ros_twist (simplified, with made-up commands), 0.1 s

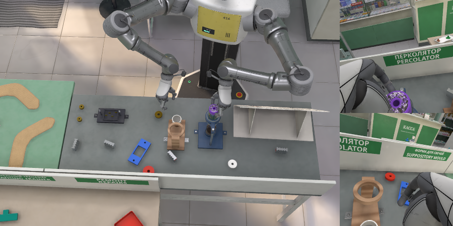R 517 -136 997, 10 30 -95, 95 -31 0, 34, tips 14 16 125, 16 85 126, 7 47 80, -11 43 71. L 525 99 1082, 20 -31 -93, -84 -54 0, 31, tips 14 -18 124, 17 -81 123, 7 -48 68, -11 -46 60. Base. Camera 1432 208 2812, -42 -16 -89, -31 95 -2

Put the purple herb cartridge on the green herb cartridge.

right_twist: {linear: {x: 0.000, y: 0.000, z: 0.000}, angular: {x: 0.00, y: 0.00, z: 0.00}}
right_gripper: {position: 0.034}
right_thumb: {thumb_x: 0.000, thumb_y: 0.000, thumb_z: 0.000}
right_index: {index_x: 0.000, index_y: 0.000, index_z: 0.000}
right_middle: {middle_x: 0.000, middle_y: 0.000, middle_z: 0.000}
right_ring: {ring_x: 0.000, ring_y: 0.000, ring_z: 0.000}
left_twist: {linear: {x: 0.000, y: 0.000, z: 0.000}, angular: {x: 0.00, y: 0.00, z: 0.00}}
left_gripper: {position: 0.034}
left_thumb: {thumb_x: -0.011, thumb_y: 0.023, thumb_z: 0.022}
left_index: {index_x: 0.000, index_y: -0.020, index_z: 0.019}
left_middle: {middle_x: 0.000, middle_y: 0.000, middle_z: 0.000}
left_ring: {ring_x: 0.000, ring_y: 0.000, ring_z: 0.000}
cmd_vel: {linear: {x: 0.000, y: 0.000}, angular: {z: 0.00}}
